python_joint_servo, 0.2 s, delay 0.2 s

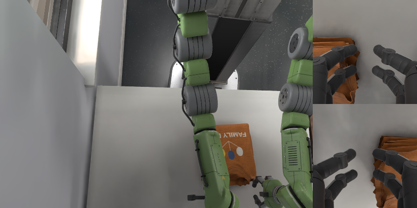R joints -16 32 27 41 141 124 -36, 611 -24 118, -3 7 -100, -99 -16 2, 24, tips 19 -20 147, 18 20 147, -18 20 146, -18 -20 146. L joints -3 11 46 47 137 131 -35, 576 157 113, -1 -7 -100, 99 16 -2, 23, tips 19 20 147, 18 -19 146, -18 -20 146, -18 20 146. Torso joints 749. Base. Camera 571 -232 1203, -25 -3 -97, -13 99 0
right.servo_j([-0.284, 0.556, 0.470, 0.710, 2.460, 2.171, -0.627])
right.gripper.move(0.024)
right.move_thumb(0.019, -0.020, 0.147)
right.move_index(0.018, 0.020, 0.147)
right.move_middle(-0.018, 0.020, 0.146)
right.move_ring(-0.018, -0.020, 0.146)
left.servo_j([-0.045, 0.186, 0.805, 0.820, 2.385, 2.287, -0.606])
left.gripper.move(0.023)
left.move_thumb(0.019, 0.020, 0.147)
left.move_index(0.018, -0.019, 0.146)
left.move_middle(-0.018, -0.020, 0.146)
left.move_ring(-0.018, 0.020, 0.146)
torso.move(0.749)
base.move(0.000, 0.000, 0.000)

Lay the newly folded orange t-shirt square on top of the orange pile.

right.servo_j([-0.282, 0.503, 0.523, 0.769, 2.445, 2.185, -0.638])
right.move_index(0.018, 0.019, 0.147)
right.move_middle(-0.018, 0.021, 0.146)
right.move_ring(-0.018, -0.021, 0.146)
left.servo_j([-0.045, 0.148, 0.850, 0.864, 2.365, 2.297, -0.616])
left.gripper.move(0.024)
left.move_index(0.018, -0.020, 0.147)
left.move_middle(-0.018, -0.021, 0.147)
left.move_ring(-0.018, 0.021, 0.146)
